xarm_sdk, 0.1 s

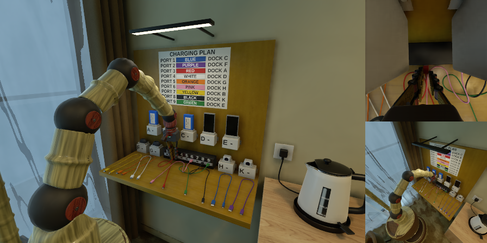R 718 35 52, 18 0 -98, -1 -100 0, 15. Base. Camera -181 -457 552, 87 42 -26, 43 -90 0
arm.set_servo_cartesian([718.3, 35.2, 52.1, -180.0, -10.3, -0.3])
arm.set_gripper_position(94)
base.move(0.0, 0.0, 0.0)

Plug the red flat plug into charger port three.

arm.set_servo_cartesian([719.3, 35.1, 53.3, -180.5, -9.7, -0.7])
arm.set_gripper_position(2)
base.move(-0.2, 0.0, 0.0)
